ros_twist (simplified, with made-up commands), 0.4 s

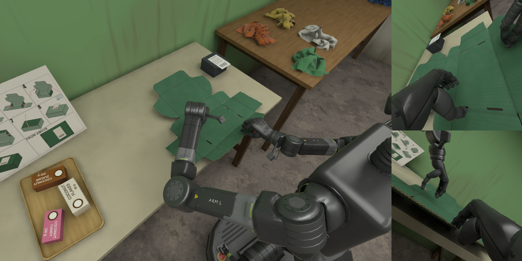R 428 -74 830, 64 14 -76, 74 17 66, 0, tips 15 33 122, 21 46 124, 4 47 123, -13 46 120, -28 49 109. L 549 79 833, 0 -1 -100, -63 78 -1, 59, tips 14 -9 123, 21 -83 126, 3 -84 126, -13 -84 122, -28 -85 109. Base. Camera 62 534 1644, 46 -40 -79, -55 -83 10

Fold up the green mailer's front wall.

right_twist: {linear: {x: 0.000, y: 0.000, z: -0.007}, angular: {x: 0.01, y: -0.02, z: 0.00}}
right_gripper: {position: 0.000}
right_thumb: {thumb_x: 0.000, thumb_y: 0.000, thumb_z: 0.000}
right_index: {index_x: 0.000, index_y: 0.000, index_z: 0.000}
right_middle: {middle_x: 0.000, middle_y: 0.000, middle_z: 0.000}
right_ring: {ring_x: 0.000, ring_y: 0.000, ring_z: 0.000}
right_little: {little_x: 0.000, little_y: 0.000, little_z: 0.000}
left_twist: {linear: {x: -0.023, y: -0.004, z: -0.057}, angular: {x: 0.04, y: -0.01, z: -0.05}}
left_gripper: {position: 0.057}
left_thumb: {thumb_x: 0.002, thumb_y: -0.002, thumb_z: 0.002}
left_index: {index_x: 0.000, index_y: 0.000, index_z: 0.000}
left_middle: {middle_x: 0.002, middle_y: 0.002, middle_z: -0.001}
left_ring: {ring_x: 0.000, ring_y: 0.000, ring_z: 0.000}
left_little: {little_x: 0.000, little_y: 0.000, little_z: 0.000}
cmd_vel: {linear: {x: 0.000, y: 0.000}, angular: {z: 0.000}}
